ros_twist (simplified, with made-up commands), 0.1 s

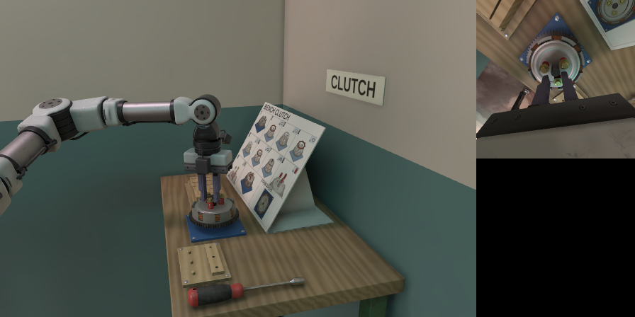R 752 50 92, 1 0 -100, 63 -78 0, 24. Base. Camera 345 -682 464, 53 79 -31, 82 -57 -2

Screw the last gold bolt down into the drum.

twist: {linear: {x: -0.020, y: -0.065, z: -0.001}, angular: {x: 0.00, y: 0.00, z: 0.00}}
gripper: {position: 0.022}
cmd_vel: {linear: {x: 0.000, y: 0.000}, angular: {z: 0.00}}
